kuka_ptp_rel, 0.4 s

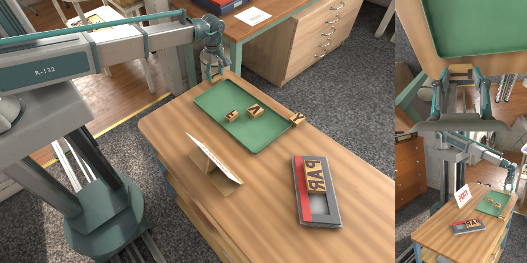R joints -88 78 136 155 0 -78 91, 76 733 38, 0 0 -100, -5 -100 0, 49. Torso joints 697. Camera 764 205 761, -53 31 -79, 60 80 -9

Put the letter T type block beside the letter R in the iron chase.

PTP_REL {A1 4.28, A2 2.86, A3 -6.4, A4 -6.8, A5 0.00, A6 -2.80, A7 -0.38}
GRIP(37.9)
